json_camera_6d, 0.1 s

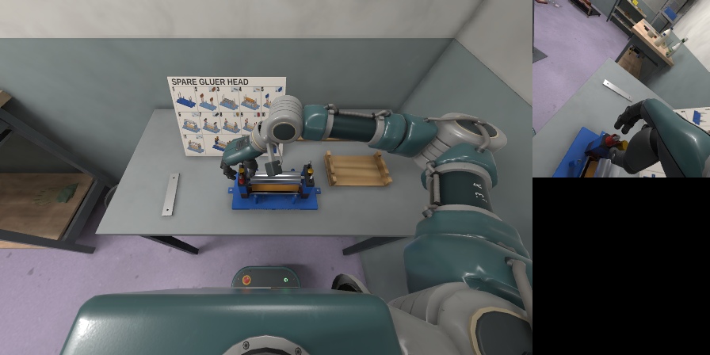R -72 -9 515, -2 51 86, -100 -5 0, 29, tips 15 25 124, 24 69 125, 6 69 125, -10 40 66, -21 39 60. Base. Head 0 60. Camera 602, 0 -50 -86
{"arm": {"position": [-0.072, -0.009, 0.515], "rotation": [-0.046, 0.861, -0.506, -0.999, -0.052, 0.003], "gripper": 0.029, "thumb": [0.015, 0.025, 0.124], "index": [0.024, 0.069, 0.125], "middle": [0.006, 0.069, 0.125], "ring": [-0.010, 0.040, 0.066], "little": [-0.021, 0.039, 0.060]}, "base": [0.000, 0.000, 0.000], "head": [-0.001, 1.040]}

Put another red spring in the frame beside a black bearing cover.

{"arm": {"position": [-0.056, -0.037, 0.501], "rotation": [-0.128, 0.855, -0.502, -0.991, -0.121, 0.047], "gripper": 0.031, "thumb": [0.015, 0.024, 0.124], "index": [0.024, 0.070, 0.125], "middle": [0.006, 0.070, 0.125], "ring": [-0.010, 0.040, 0.066], "little": [-0.021, 0.039, 0.060]}, "base": [0.000, 0.000, 0.000], "head": [-0.002, 1.040]}
